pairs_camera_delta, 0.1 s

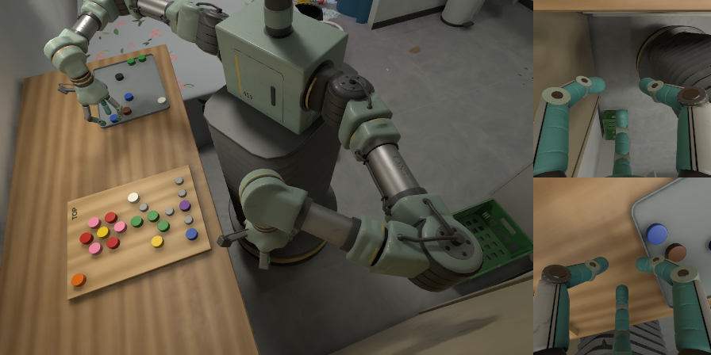R -533 -206 993, 4 53 85, 56 -72 42, 40, tips 0 -28 146, 24 14 146, -24 14 146. L 6 157 680, 4 53 85, -77 -53 36, 48, tips 0 32 146, 28 -16 147, -27 -16 147. Base. Camera 1574, -4 -53 -85

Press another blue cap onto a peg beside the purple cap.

R: position x=-26 y=-38 z=+36 rotation rx=+0.5 ry=+1.6 rz=+3.1 grip=+1 thumb thumb_x=+0 thumb_y=+0 thumb_z=+0 index index_x=+0 index_y=+0 index_z=+0 middle middle_x=+0 middle_y=+0 middle_z=+0 | L: position x=+0 y=+0 z=+0 grip=-1 thumb thumb_x=+0 thumb_y=+1 thumb_z=+0 index index_x=+0 index_y=+0 index_z=-1 middle middle_x=-1 middle_y=+0 middle_z=-1 | base forward=+0 left=+0 turn_left=+0.0
